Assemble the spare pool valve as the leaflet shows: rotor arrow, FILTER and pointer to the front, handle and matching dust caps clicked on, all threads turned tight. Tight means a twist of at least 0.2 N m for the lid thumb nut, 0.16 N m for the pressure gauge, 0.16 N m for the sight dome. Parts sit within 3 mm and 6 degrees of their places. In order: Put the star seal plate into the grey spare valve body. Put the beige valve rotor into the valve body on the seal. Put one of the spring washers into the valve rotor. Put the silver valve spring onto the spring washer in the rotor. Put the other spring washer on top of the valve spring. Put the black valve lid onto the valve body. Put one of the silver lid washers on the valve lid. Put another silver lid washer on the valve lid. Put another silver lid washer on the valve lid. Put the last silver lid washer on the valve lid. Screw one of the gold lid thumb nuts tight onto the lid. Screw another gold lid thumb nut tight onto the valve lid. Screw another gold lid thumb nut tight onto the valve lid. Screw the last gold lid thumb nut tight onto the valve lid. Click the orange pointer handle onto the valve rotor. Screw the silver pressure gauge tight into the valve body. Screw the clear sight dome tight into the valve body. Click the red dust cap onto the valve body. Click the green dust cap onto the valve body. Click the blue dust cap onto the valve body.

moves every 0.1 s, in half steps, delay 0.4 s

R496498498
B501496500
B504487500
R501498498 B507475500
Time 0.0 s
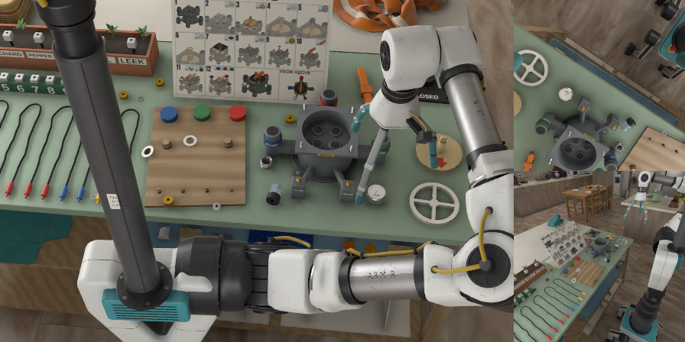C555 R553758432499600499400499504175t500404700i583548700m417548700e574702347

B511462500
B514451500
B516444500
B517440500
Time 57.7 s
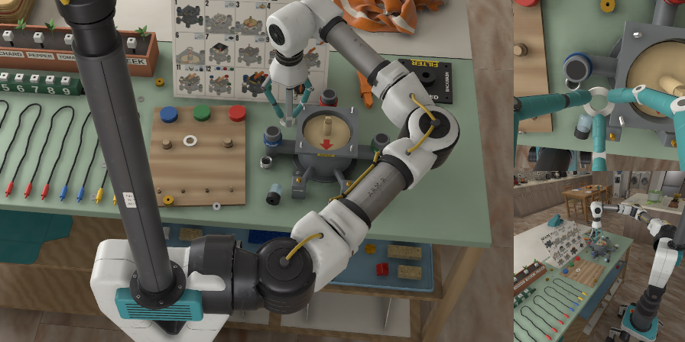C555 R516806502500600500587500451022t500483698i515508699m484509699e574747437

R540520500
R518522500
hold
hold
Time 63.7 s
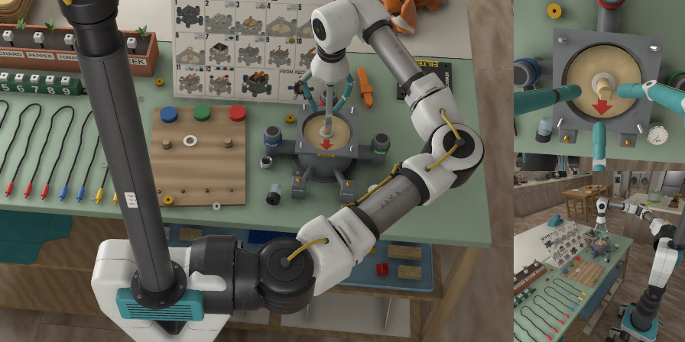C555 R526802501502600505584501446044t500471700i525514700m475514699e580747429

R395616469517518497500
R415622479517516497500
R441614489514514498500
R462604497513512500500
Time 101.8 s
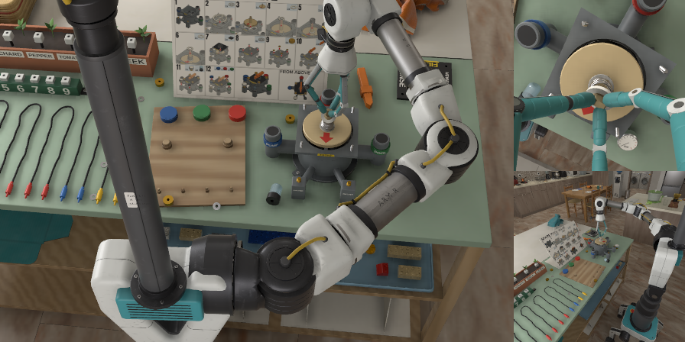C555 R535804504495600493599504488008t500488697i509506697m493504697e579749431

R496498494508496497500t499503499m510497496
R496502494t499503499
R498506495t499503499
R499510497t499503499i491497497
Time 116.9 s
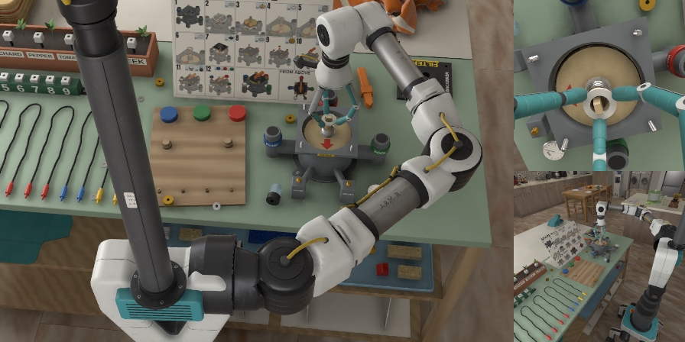C555 R535813504500600499576500565030t500479699i519510699m482511699e581751429

R498498495
R499502497
R499506497
R499508497
R499510497
R497510496
R496510498t500508498i488493496m510495497
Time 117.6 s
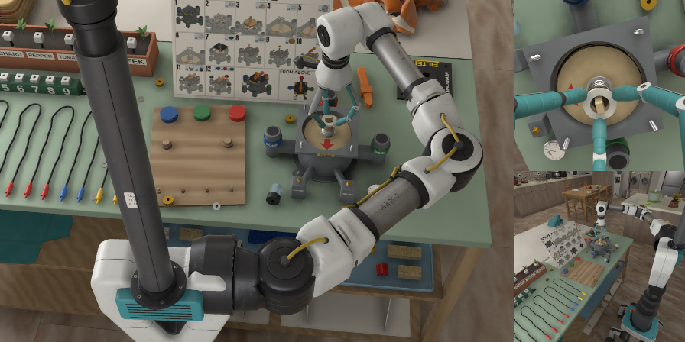C555 R535814504500600499576500565030t500479699i519510699m482511699e581751429

R496510498
R498510499
R498510499
R499510497
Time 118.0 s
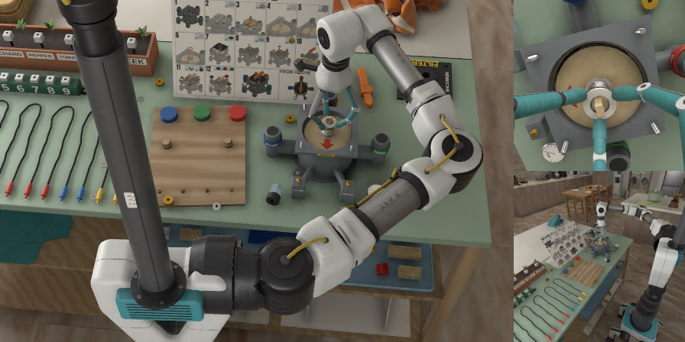C555 R535816504500600499576500565030t500479699i519510699m482511699e581752428

R499510497
hold
hold
hold
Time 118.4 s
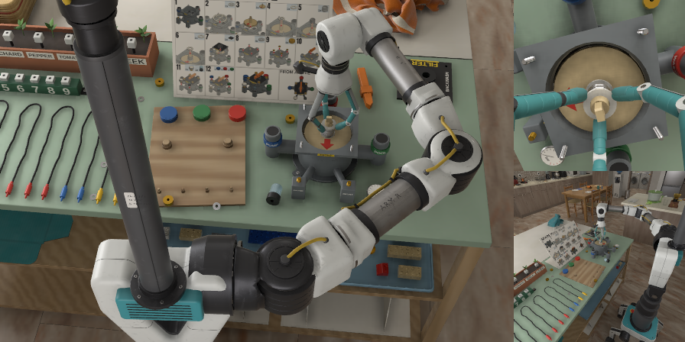C555 R535818504500600499576500565030t500479699i519511699m482511699e581753428

Rt500504499i494497499m505497499
R498500499t500501500i500500501m501500500
R496498498t500499500i501500500m499501500
Rt500498500i501501500m499501500
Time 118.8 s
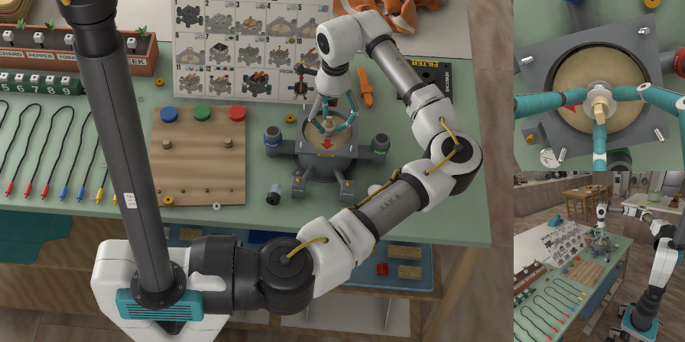C555 R535819504500600500576500565031t500478699i520511700m481511699e582753428

R497494496t500498500i501501499m498501500
R499488497t500497500i502501500m498501500
R499468497t500492500i507504500m492504500
R500448500t500486500i512507500m488507500
R505420507m489506500
R517402519i506504500
R543400545
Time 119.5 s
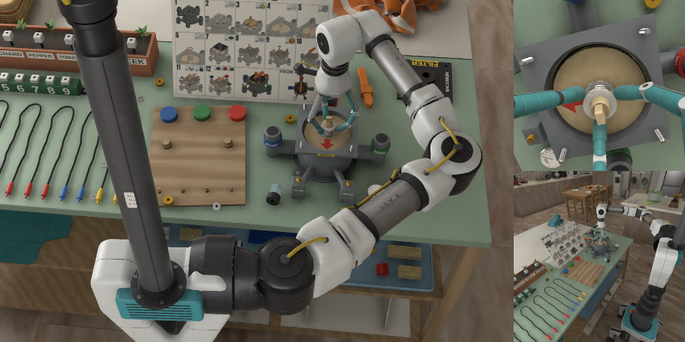C555 R536817504500600499576500565040t500473699i523513699m478513699e581753428

R569410573
R590434595501500498500
R600456604
R602478605
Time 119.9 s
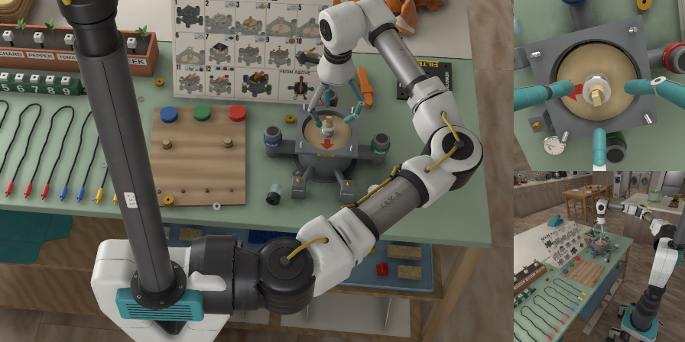C555 R538804507500600500576501565063t500462699i533519699m467519699e580748430

R600496602
R588510589
R574522576
R557532557
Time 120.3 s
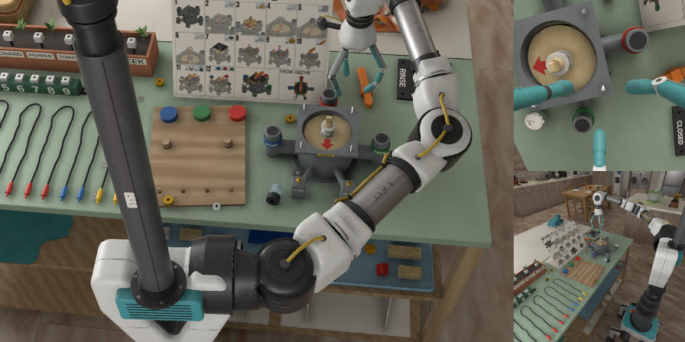C555 R552795521499600499576501565064t500462699i533519699m467519699e572743439

R541536540
R523528520
R510514507
hold
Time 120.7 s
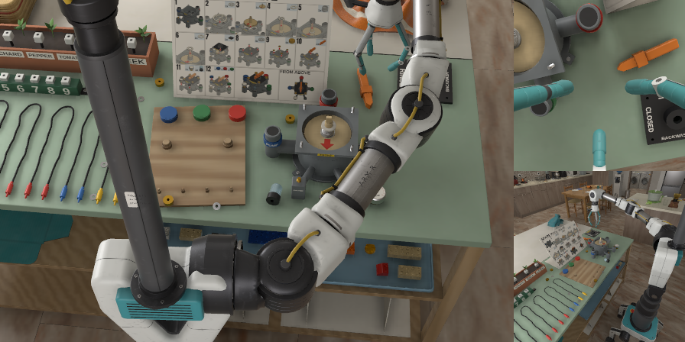C555 R567798538499600499576502565064t500462699i533519699m467519699e558741450

hold
hold
hold
hold
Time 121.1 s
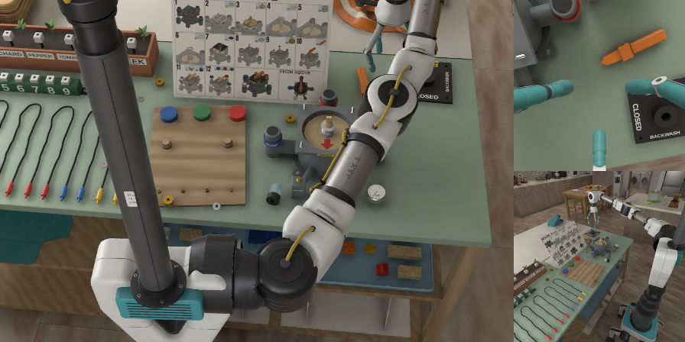C555 R571802541500600500576500565064t500462699i533519699m467519699e554742453

R495498493
hold
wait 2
B500499500
B503492500
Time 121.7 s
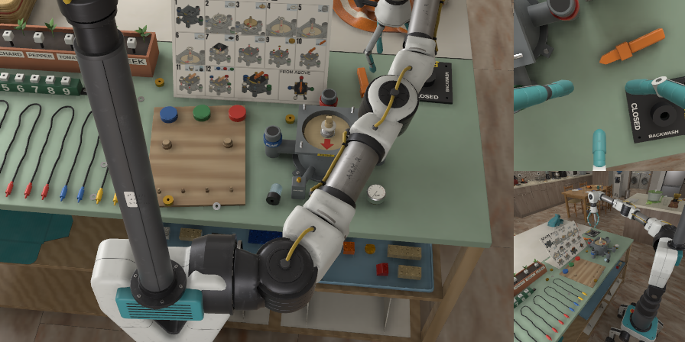C555 R571802541500600500576500565064t500462699i533519699m467519699e554742453

B509480500
B516465500
B521453500
B524446500
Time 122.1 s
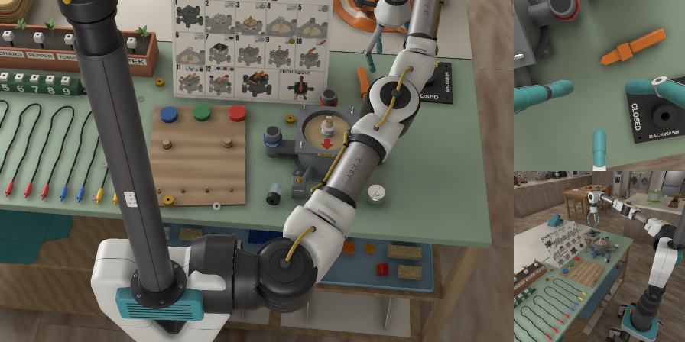C555 R571802541500600500576500565064t500462699i533519699m467519699e555742453

B524445500
B523449500
B520457500
B515469500
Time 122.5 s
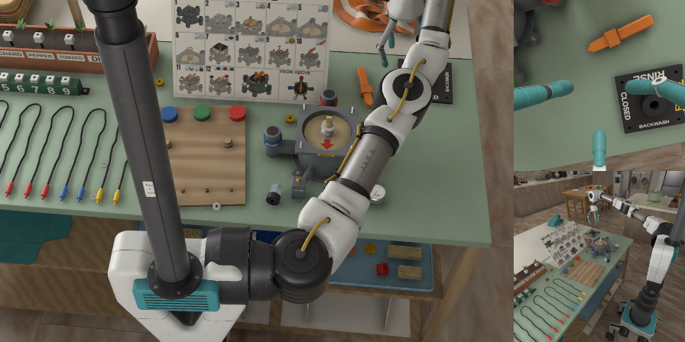C555 R588802548501600500576500565064t500462699i533519699m467519699e573742460

B507484500
hold
hold
hold
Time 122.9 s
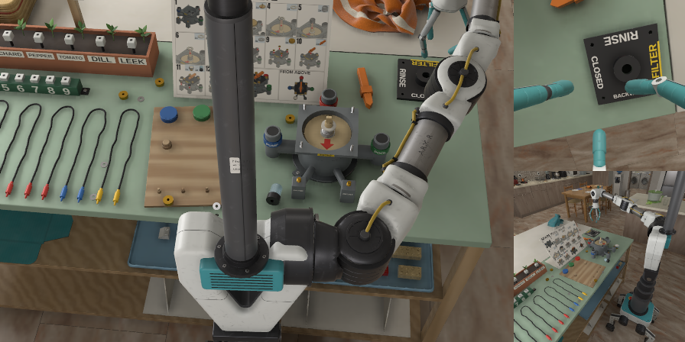C555 R608803555499600500576500565064t500462699i533519699m467519699e592742467

R496500494
R504504491
hold
R503500493
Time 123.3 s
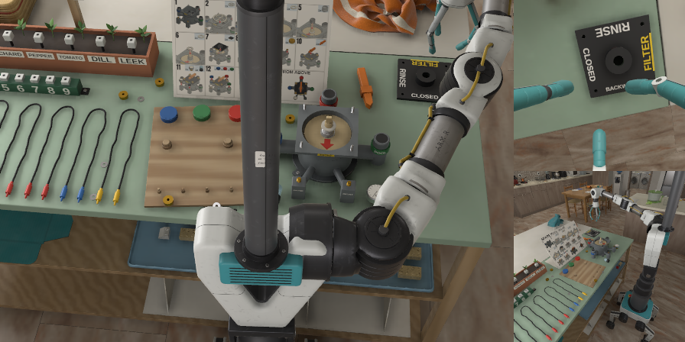C555 R607801556501600500576499565064t500462699i533519699m467519699e592742468

hold
hold
R495496497
hold
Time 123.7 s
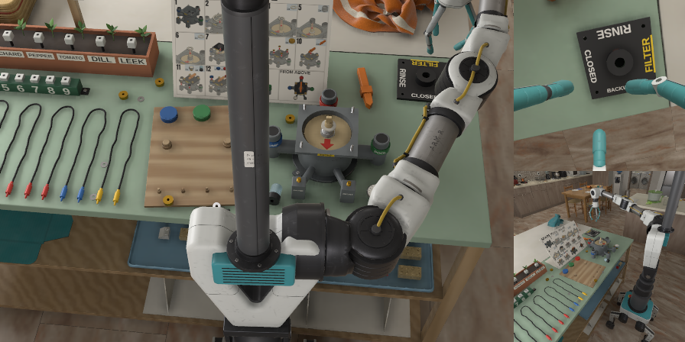C555 R609802556500600500576500565064t500462699i533519699m467519699e594742467

R497498496
hold
R496502494
R495516496e499520506
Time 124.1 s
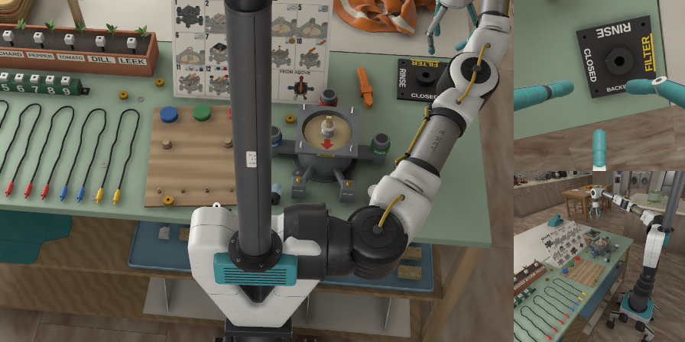C555 R609802556500600500576500565064t500462699i533519699m467519699e593742467

R495536496e507540508
R497556496498500499500e510556507
R496558498e514560507
R497560496e519564507
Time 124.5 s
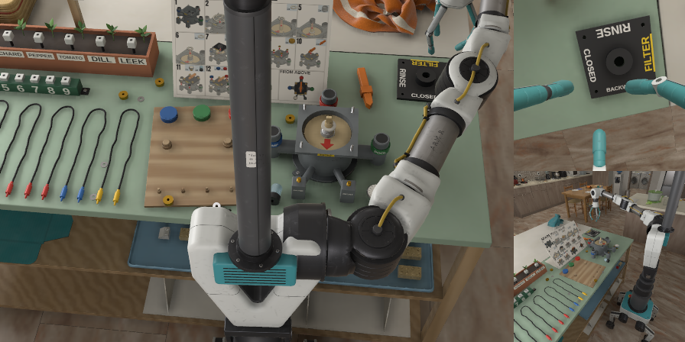C555 R609803556500600500576500565064t500462699i533519699m467519699e594743467

R497554496e522562506
R497550496e520560505
R497542496e517554506
R497538496e514550507
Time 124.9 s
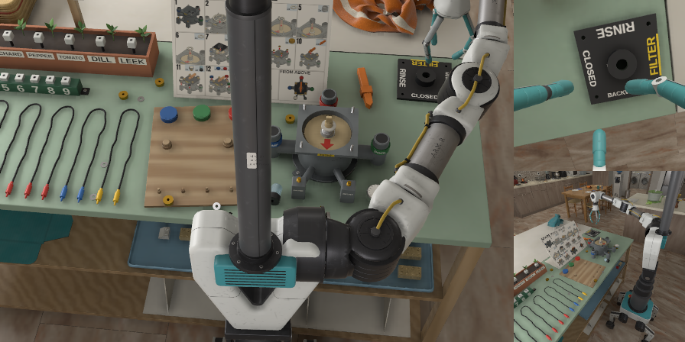C555 R609813556501600499576500565064t500462699i533519699m467519699e597752468

R497536496e514548507
R497538496e517552506
R497540496e519556507
R495536496e522558504
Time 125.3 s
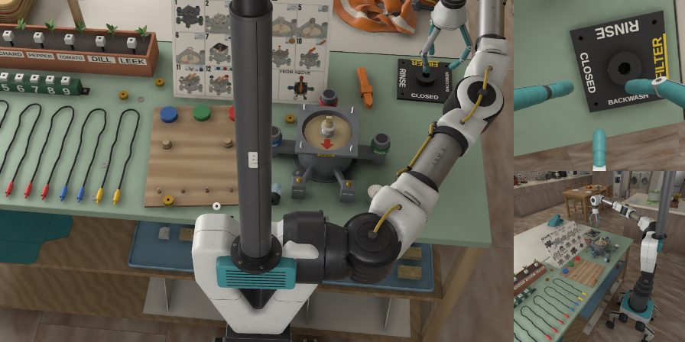C555 R609821556501600499576500565064t500462699i533519699m467519699e602761467

R498526495502500501500e522556504
R496508494e516538503
hold
hold
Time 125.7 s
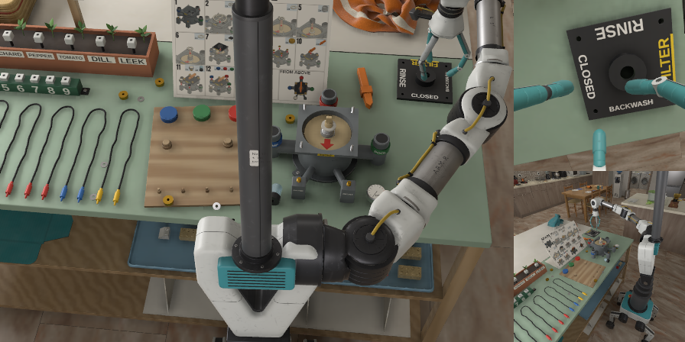C555 R609828556501600499576500565064t500462699i533519699m467519699e606770467

hold
hold
hold
R497506514
